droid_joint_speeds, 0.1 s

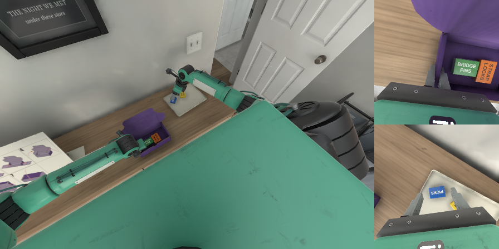R joints 31 34 -34 78 54 -68 -26, 680 -290 73, 30 30 -91, 69 -72 -1, 69. L joints 50 28 -95 104 35 -76 87, 463 66 24, 23 0 -97, 2 -100 0, 9. Torso joints 884. Base. Camera 112 -36 767, 41 -26 -87, -53 -85 0

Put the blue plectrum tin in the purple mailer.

[0.01, -0.01, 0.00, -0.01, 0.00, 0.00, 0.00, 0.38, 0.00, 0.00, 0.00, -0.01, 0.01, 0.01, -0.01, 1.00, 0.000, 0.000, 0.000, 0.00]
